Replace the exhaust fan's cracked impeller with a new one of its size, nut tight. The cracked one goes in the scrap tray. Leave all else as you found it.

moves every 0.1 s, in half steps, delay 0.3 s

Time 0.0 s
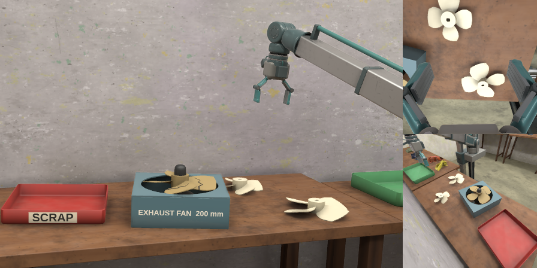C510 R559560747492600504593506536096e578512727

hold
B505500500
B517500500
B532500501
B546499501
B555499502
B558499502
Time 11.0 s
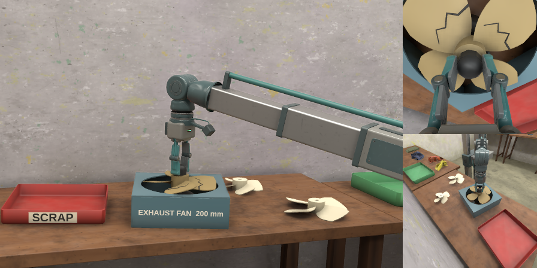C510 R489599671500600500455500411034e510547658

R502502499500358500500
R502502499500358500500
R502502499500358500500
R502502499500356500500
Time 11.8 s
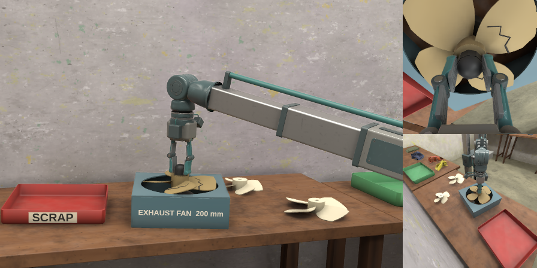C510 R489599670500600500597500474034e510547658

R500502500500364500500
R500502500500404500500
R500502500500448500500
hold
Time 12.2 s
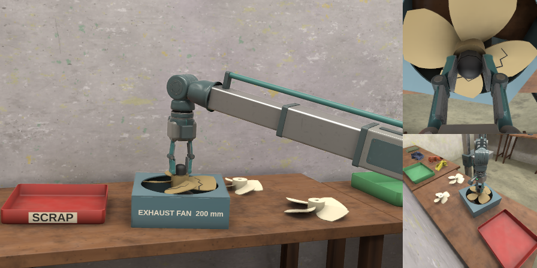C510 R489599670500600500589500546034e510547658

hold
hold
hold
R500502500500502500512
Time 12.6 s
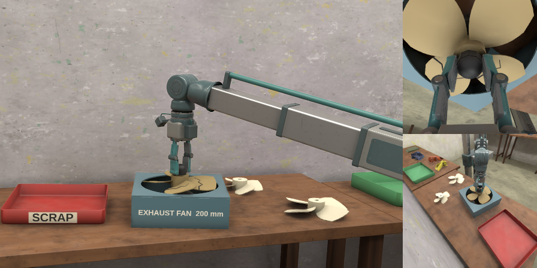C510 R489599670500600500570500572034e510547658

hold
hold
hold
R500500500
hold
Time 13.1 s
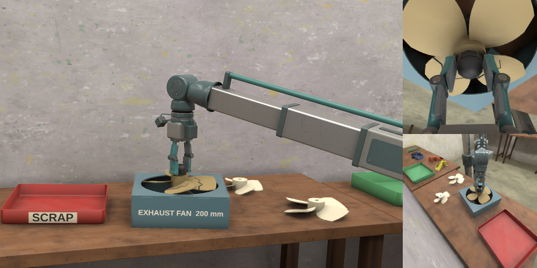C510 R489599670500600500570500572046e510547658

R500500500500524500500
R500500500500568500500
R500500500500610500500
R500500500500634500500
R500500500500642500500
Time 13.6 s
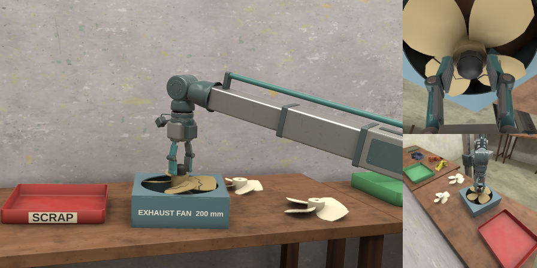C510 R489599670500600500572500570046e510547658

R500500500500642500500
R500500500500642500500
R500500500500642500500
R500500500500644500500
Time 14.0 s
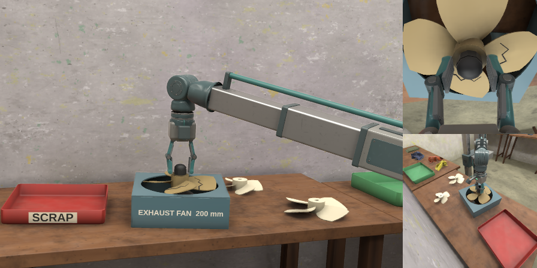C510 R489599670500600500600500508046e510547658

R500500500500644500500
R500500500500644500500
R500500500500644500500
R500500500500642500500
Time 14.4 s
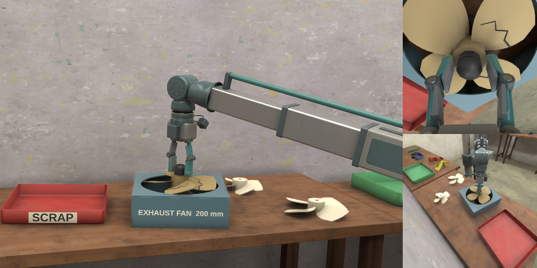C510 R489599670500600500573500432046e510547658

R500498500500642500500
R500498500500642500500
R500500500500644500500
R500500500498644501500
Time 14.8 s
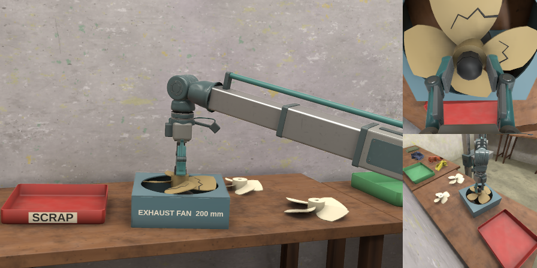C510 R489599670500600500498500400046e510547657

R500500500498644501500
R500500500498642501500
R500500500500642500500
R500500500500642500500
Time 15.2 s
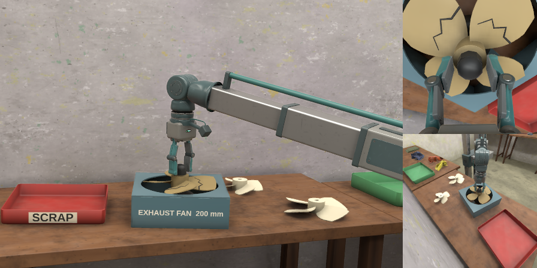C510 R489599670500600500424500435046e510547657

R500500500500644500500
R500500500500644500500
R500500500500644500500
R500500500500642500500
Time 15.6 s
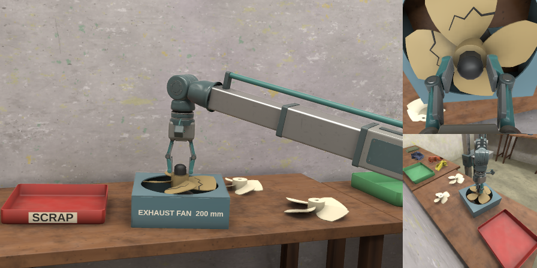C510 R489599670500600500401500512046e510547658

R500500500500642500500
R500500500500644500500
R500500500500644500500
R500500500500618500500
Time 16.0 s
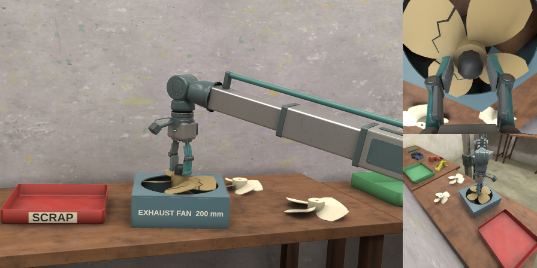C510 R489599670500600500442500582046e510547658

R500500500500574500500
hold
hold
R500500500500502500460
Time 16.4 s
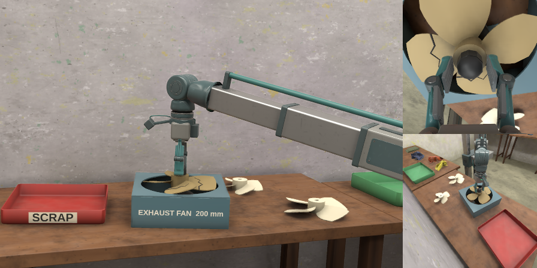C510 R489599670500600500520500598046e510547658

R500500500500500500460
R500500500500500500460
R500500500500498500460
hold
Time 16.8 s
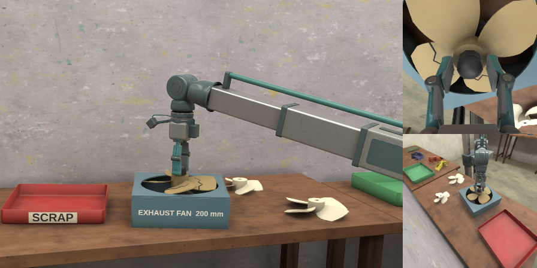C510 R489599670500600500534500594046e510547658

hold
hold
hold
R500500500500454500500
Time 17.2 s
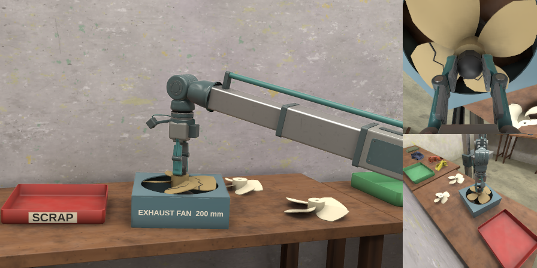C510 R489599671500600500533500594033e510547658

R500500500500408500500
R500500500500372500500
R500500500500360500500
R500500500500358500500
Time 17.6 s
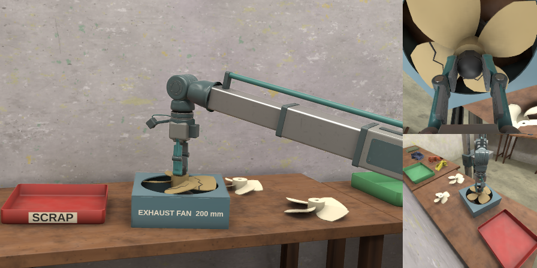C510 R489599671500600500528500596033e510547658

R499500498500356500500
R499500498500356500500
R499500498500356500500
R499500498500358500500
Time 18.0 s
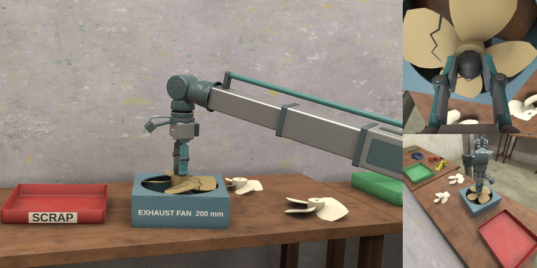C510 R489599671500600500444500583033e510547658

R499500498500358500500
R501500497500356500500
R501500497500356500500
R502500499500356500500
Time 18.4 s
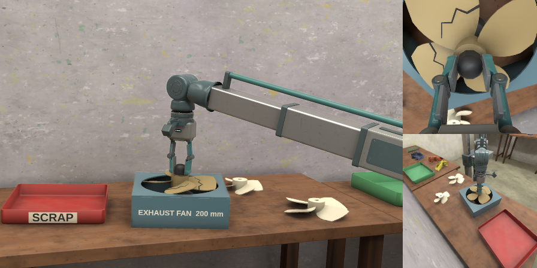C510 R489599671500600500403500525033e510547658

R502500499500356500500
R502500499500356500500
R502500499500358500500
R502500499500358500500
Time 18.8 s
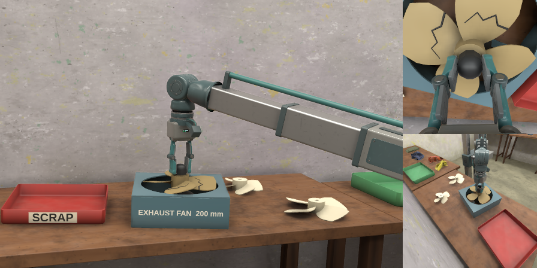C510 R489599671500600500417500445033e510546658

R502500499500358500500
R502500499500356500500
R502500499500356500500
R502500499500356500500
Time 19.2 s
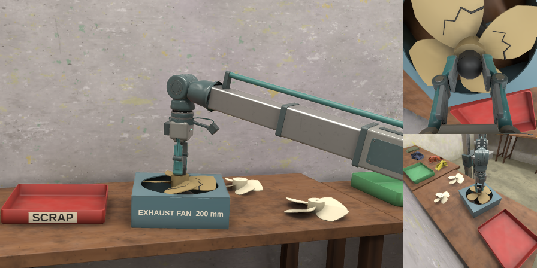C510 R489599671500600500495500400033e510546658

R502500499500356500500
R502502499500356500500
R502502499500358500500
R500502500501358502500
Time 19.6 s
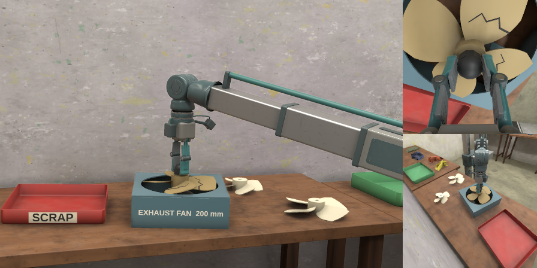C510 R489599670500600500563500423033e510546658

R500502500500358500500
R500502500500356500500
R500502500500364500500
R500502500500402500500
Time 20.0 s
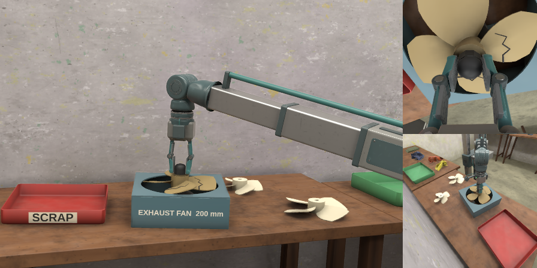C510 R489599670500600500600500505033e510546658

hold
hold
R500502500500496500500
hold
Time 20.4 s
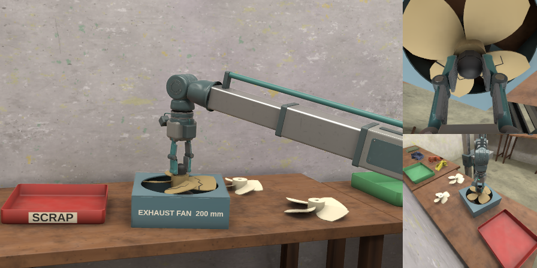C510 R489599670500600500573500569033e510546658

hold
R500502500500500500513
hold
hold
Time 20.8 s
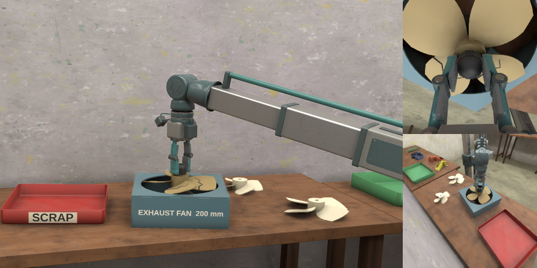C510 R489599670500600500570500572033e510546658

hold
hold
hold
R500500500500526500500
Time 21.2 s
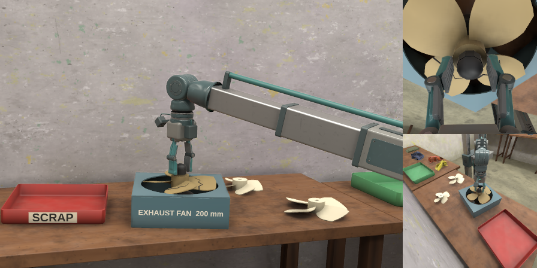C510 R489599670500600500569500572046e510547658

R500500500500570500500
R500500500500610500500
R500500500500634500500
R500500500500640500500
R500498500500642500500
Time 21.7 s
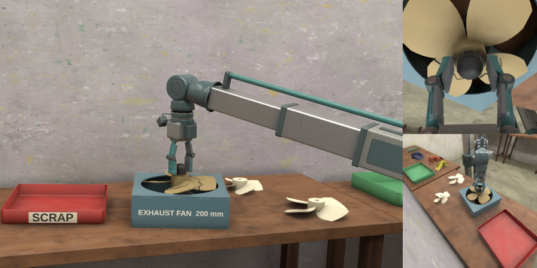C510 R489599670500600500584500555046e510547658

R500498500500644500500
R500500500500644500500
R500500500500644500500
R500500500500642500500
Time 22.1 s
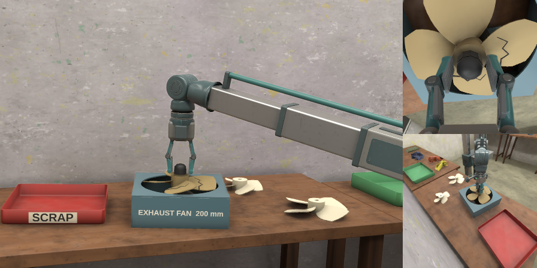C510 R489599670500600500599500487046e510547658

R500500500500642500500
R500500500500642500500
R500500500500644500500
R500500500500644500500
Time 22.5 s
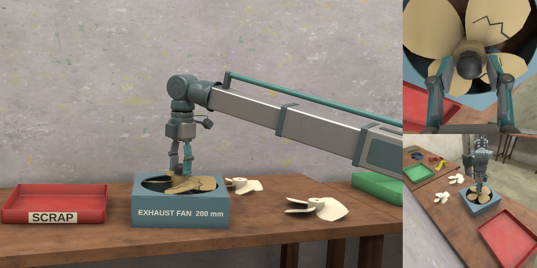C510 R489599670500600500557500418046e510546658

R500500500500644500500
R500500500500642500500
R500500500500642500500
R500500500500644500500
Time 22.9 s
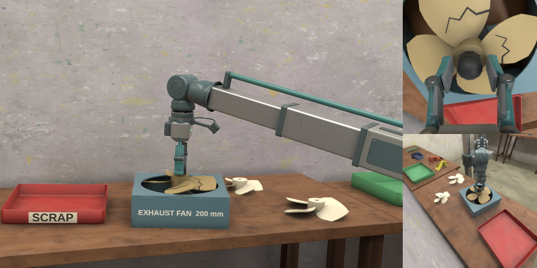C510 R489599670500600500467500406046e510546658

R500500500500644500500
R500500500500644500500
R500500500500642500500
R500500500500642500500
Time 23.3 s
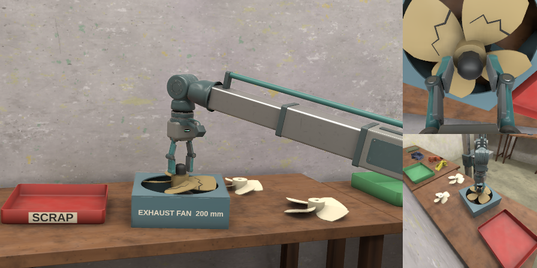C510 R489599670500600500408500461046e510546658

R500500500500642500500
R500500500500644500500
R500500500500644500500
R500498500500644500500
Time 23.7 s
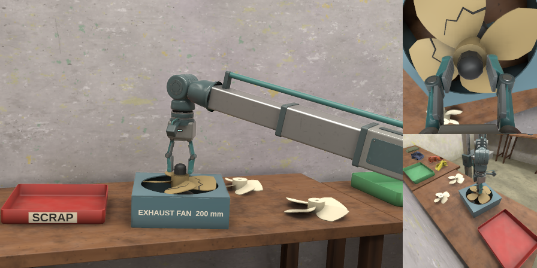C510 R489599670500600500405500532046e510546658

R500498500500642500500
R500498500500642500500
R500500500500618500500
R500500500500574500500
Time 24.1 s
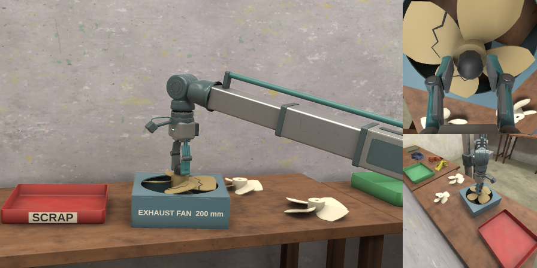C510 R489599670500600500471500596046e510546658

hold
hold
R500500500500502500460
R500500500500500500460
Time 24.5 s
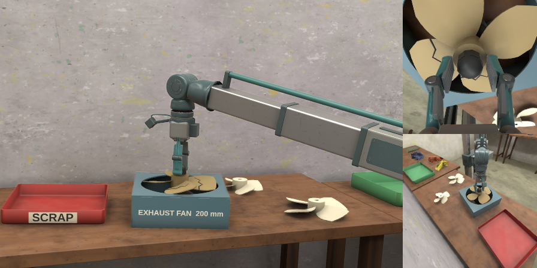C510 R489599670500600500529500596046e510546658

R500500500500500500460
R500500500500500500460
R500500500500500500466
hold
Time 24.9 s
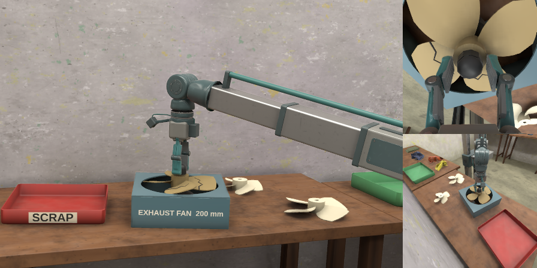C510 R489599670500600500533500594043e510546658

hold
hold
hold
hold
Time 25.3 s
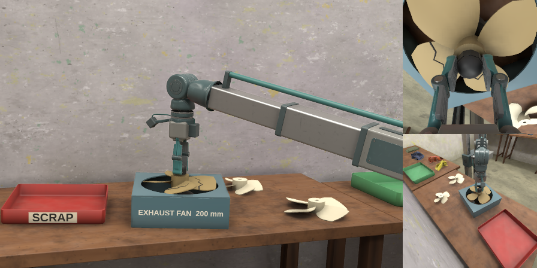C510 R489599671500600500533500594034e510546658

R500500500500454500500
R500500500500406500500
R500500500500370500500
R500502500500360500500
R499502498500358500500
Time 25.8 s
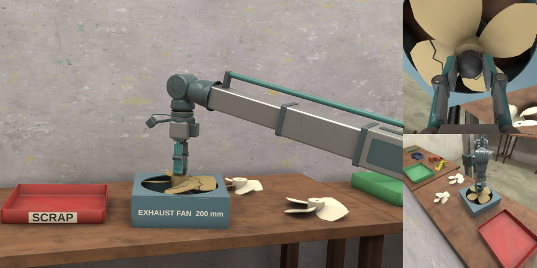C510 R489599671500600500521500598034e510546658

R499502498500358500500
R499502498500358500500
R499502498500356500500
R499502498500356500500
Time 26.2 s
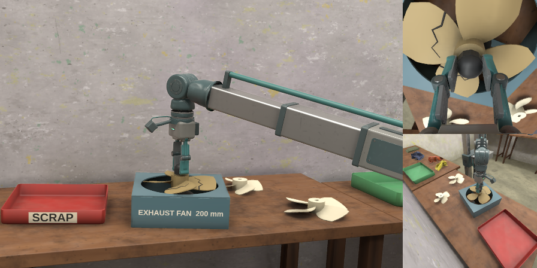C510 R489599671500600500436500577034e510546658

R501502497500356500500
R501502497500356500500
R501502497500356500500
R501502497500356500500
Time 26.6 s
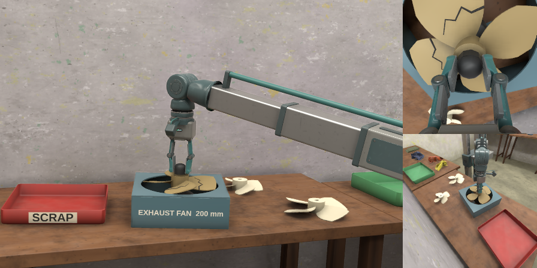C510 R489599671500600500401500515034e510546658

R501502497500358500500
R502502499499358498500
R502502499499356498500
R502502499499356498500
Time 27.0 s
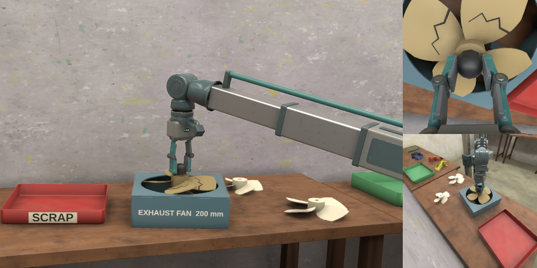C510 R489598671500600501423500436034e510546658

R502502499500356500500
R502502499500358500500
R502502499500356500500
R502502499500356500500
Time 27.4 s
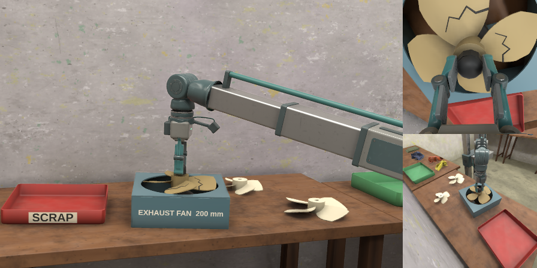C510 R489598671500600500496500400034e510546658

R502502499500356500500
R502502499502358499500
R500502500502358499500
R500502500500358500500
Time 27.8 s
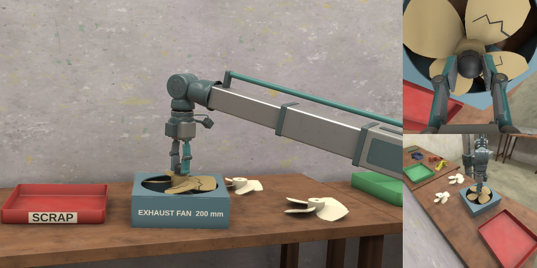C510 R489598670500600500571500430034e510546658

R500502500500356500500
R500502500500356500500
R500504500500364500500
R500504500500402500500
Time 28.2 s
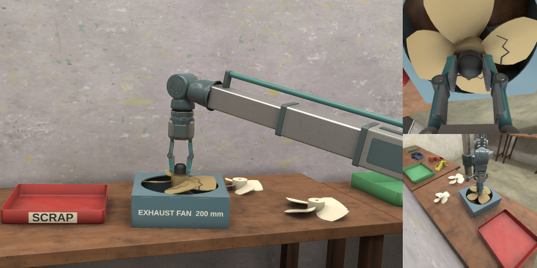C510 R489598670500600500599500516034e510546658

hold
hold
hold
hold
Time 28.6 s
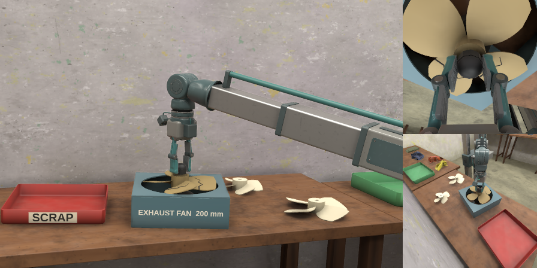C510 R489598670500600500571500570034e510546658

R500504500500500500512
hold
hold
hold
hold
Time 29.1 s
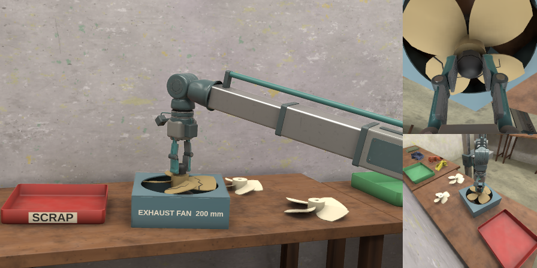C510 R489598670500600500570500572034e510546658

hold
R500498500500508500500
R500498500500546500500
R500500500500592500500
